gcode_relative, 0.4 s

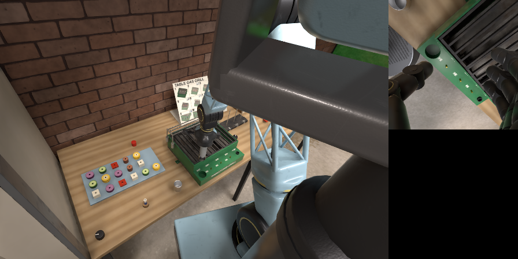R 527 16 204, 14 -5 -99, 93 -34 15, 85, tips 0 -44 176, 30 65 178, 0 64 178, -30 65 178. Base. Camera -72 294 947, 69 -26 -68, -27 -96 9

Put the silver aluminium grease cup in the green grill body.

G91 G1 X-26.6 Y52.6 Z-19.6 A1.3 B2.6 C-24.8 S73.2
M100 (thumb) 0.0 3.3 0.2
M100 (index) 0.0 -13.4 -0.1
M100 (middle) 0.0 -13.7 0.9
M100 (ring) 0.0 -14.2 -0.1
